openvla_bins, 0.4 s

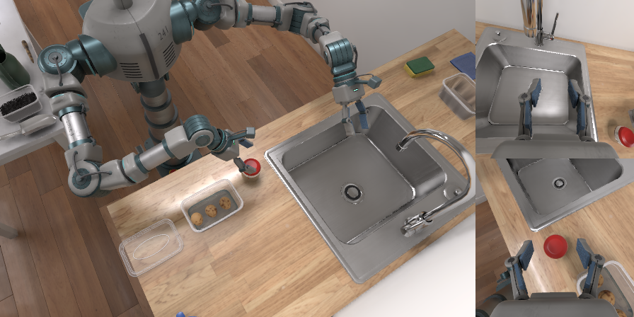R 38 -3 986, 63 31 71, 8 89 -46, 77. L 349 -89 940, 32 92 21, -84 38 -39, 50. Base. Camera 991, 1 -46 -89

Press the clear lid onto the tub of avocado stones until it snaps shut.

131 135 142 128 128 128 204 128 128 128 128 128 128 134 128 128 128
